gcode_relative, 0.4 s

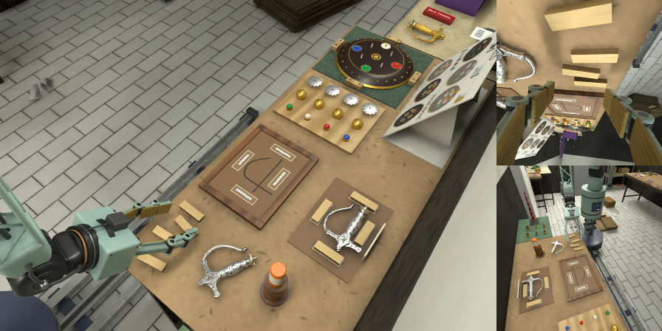R 635 -423 849, 77 -10 -63, 14 99 0, 90. Base. Camera 424 -815 1666, 45 35 -82, 62 -79 0

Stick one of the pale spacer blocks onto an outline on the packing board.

G91 G1 X12.3 Y-2.3 Z-26.8
